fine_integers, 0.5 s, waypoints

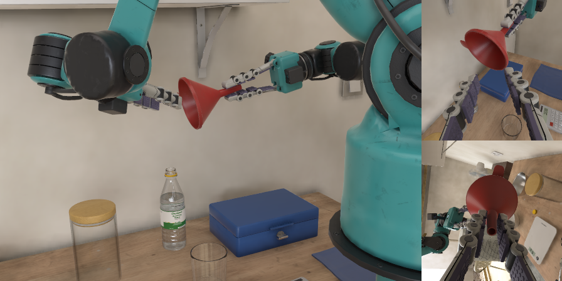R 623 69 423, 6 97 -22, 5 -22 -97, 16. L 558 253 423, 52 -77 -38, -79 -60 12, 40. Camera -231 518 570, 88 -40 -26, -42 -91 -2
62282,6927,42314,-17937,-25,-961,1640,55791,25342,42339,20151,-9036,12646,3993

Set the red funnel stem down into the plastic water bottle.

63786,8936,39861,-14588,-29,-1095,23,56949,23506,42193,17133,-10265,14201,3993
